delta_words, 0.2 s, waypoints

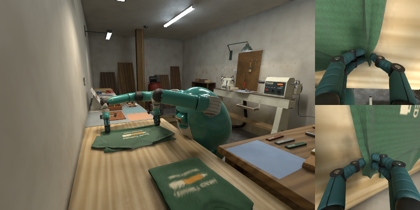R -393 453 1113, 16 91 -39, 33 -42 -85, 12, tips 0 -14 144, 12 16 146, -12 15 146. L -13 449 1256, 0 100 1, -37 -1 93, 11, tips 0 14 144, 12 -14 146, -12 -14 146. Base. Camera 474, 0 21 98, 100 0 0

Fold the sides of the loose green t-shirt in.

R right 0 open 48t500474501i500524500m500525500 L right 0 open 48t500528501i500475501m500474501 B500500500
